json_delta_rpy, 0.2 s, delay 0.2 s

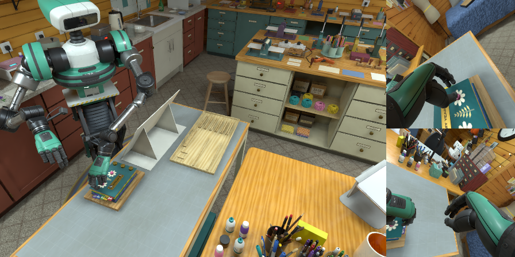R 550 -234 278, 25 2 -97, 95 17 25, 4, tips 15 37 124, 23 56 126, 6 56 126, -10 40 66, -21 39 60. L 543 -135 91, 6 -8 -100, -69 72 -10, 18, tips 15 -30 124, 24 -64 125, 6 -64 125, -10 -40 66, -22 -39 59. Base. Camera 1383 -160 977, -67 41 -61, 52 86 1

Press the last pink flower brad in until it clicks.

{"left": {"position": {"x": -0.5, "y": -0.3, "z": -6.3}, "grip": 0.20}}
